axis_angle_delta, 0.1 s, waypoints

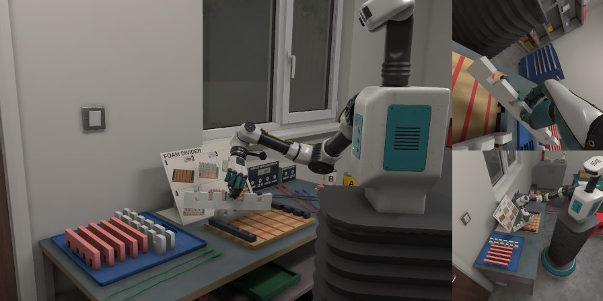R 420 -315 152, 32 21 -93, -33 94 10, 9, tips 16 35 124, 21 59 125, 5 58 124, -10 40 67, -21 39 59. Base. Camera 294 967 568, 12 -97 -19, -99 -12 1

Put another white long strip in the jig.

position: -6.4 -2.9 0.8; rotation: -0.01 0.00 1.00 14.5; gripper: 0.0; thumb: 0.0 0.7 -0.2; index: 0.0 -0.3 -0.1; middle: 0.0 -0.4 -0.2; ring: 0.0 0.0 0.0; little: 0.0 0.0 0.0
base: 0.0 0.0 0.0
